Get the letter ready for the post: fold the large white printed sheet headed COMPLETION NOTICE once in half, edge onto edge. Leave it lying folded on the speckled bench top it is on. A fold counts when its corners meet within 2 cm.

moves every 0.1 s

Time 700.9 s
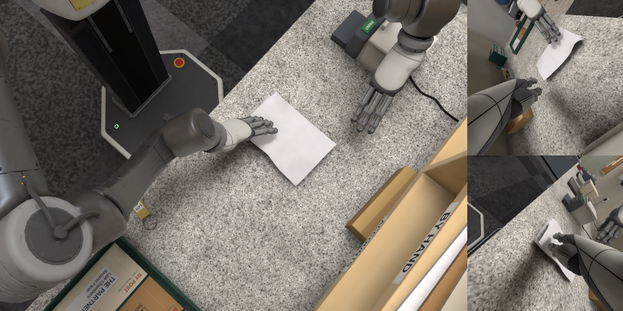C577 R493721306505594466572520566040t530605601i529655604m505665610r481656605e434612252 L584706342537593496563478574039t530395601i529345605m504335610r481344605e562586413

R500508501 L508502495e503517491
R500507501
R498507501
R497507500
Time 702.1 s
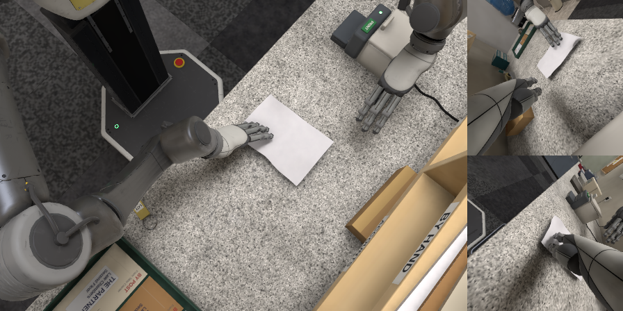C577 R490728305505594466572520566040t530605601i529655604m505665610r481656605e431618251 L587707340532594491567484572039t530395601i529345605m504335610r481344605e562589412

R495500497
R495500497
R495499497
R495499497
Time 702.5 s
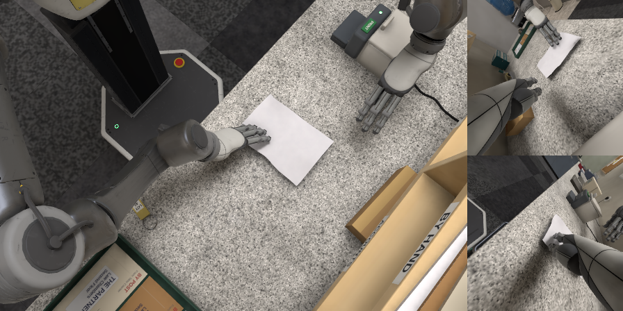C577 R489728303505594466572520566040t530605601i529655604m505665610r481656605e429618250 L587707340532594491567484572039t530395601i529345605m504335610r481344605e562589412

R494499497
R494500497
R495500497
R495499497
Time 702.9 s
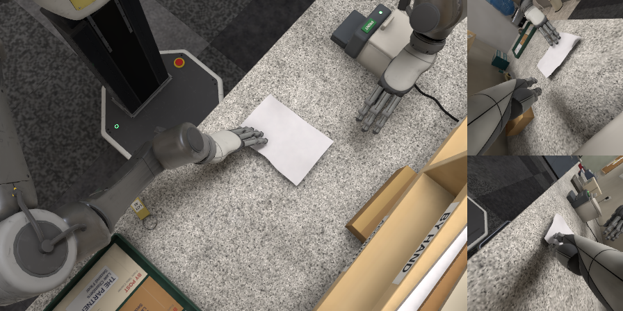C577 R487728302505594466572520566040t530605601i529655604m505665610r481656605e426618249 L587707340532594491567484572039t530395601i529345605m504335610r481344605e562589412

R495499497
R496499498
hold
hold
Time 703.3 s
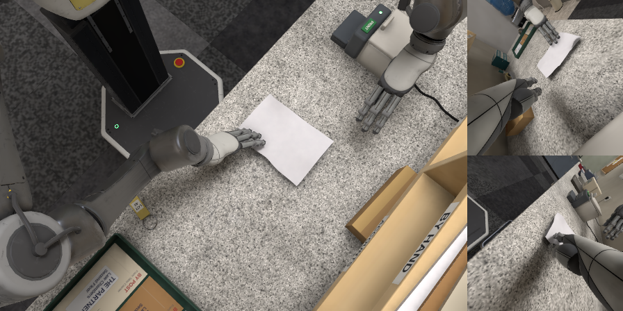C577 R486728301505594466572520566040t530605601i529655604m505665610r481656605e425618248 L587707340532594491567484572039t530395601i529345605m504335610r481344605e562589412

R499500500
hold
hold
R499500499 L497498501
hold
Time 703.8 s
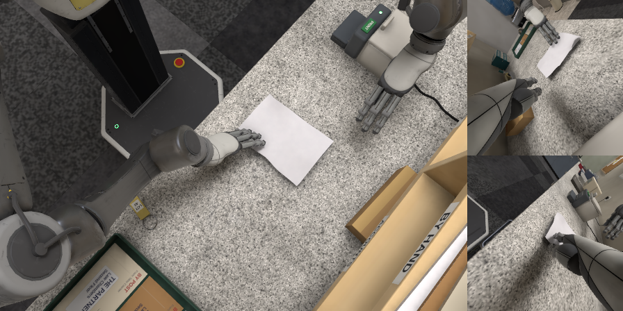C577 R486728300505594466572520566040t530605601i529655604m505665610r481656605e425618248 L586707340532594491567484572039t530395601i529345605m504335610r481344605e562589412

hold
L499499500
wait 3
R498498501
hold
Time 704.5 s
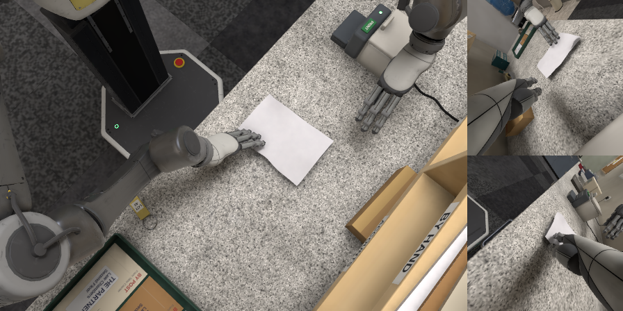C577 R486728300505594466572520566040t530605601i529655604m505665610r481656605e425618248 L586707340532594491567484572039t530395601i529345605m504335610r481344605e562589412

R499498500
hold
R499498500
R498498500
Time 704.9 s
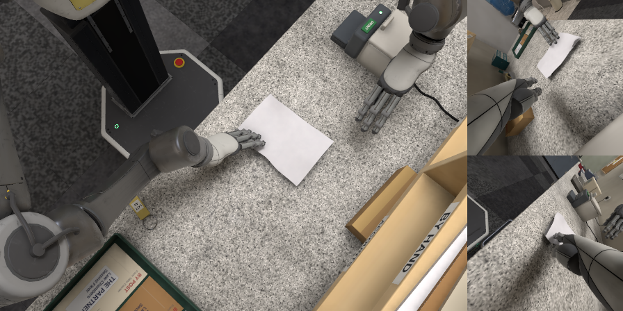C577 R486727300505594466572520566040t530605601i529655604m505665610r481656605e424617248 L586707340532594491567484572039t530395601i529345605m504335610r481344605e562589412

R498498500
R499498500
R499497500
hold
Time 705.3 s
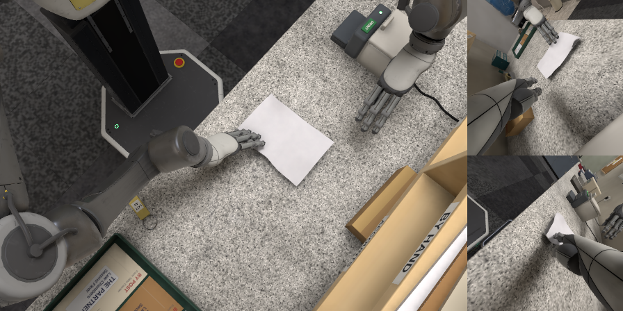C577 R485726300505594466572520566040t530605601i529655604m505665610r481656605e424616248 L586707340532594491567484572039t530395601i529345605m504335610r481344605e562589412

R499498501
R499498501
R499497500
R499497500
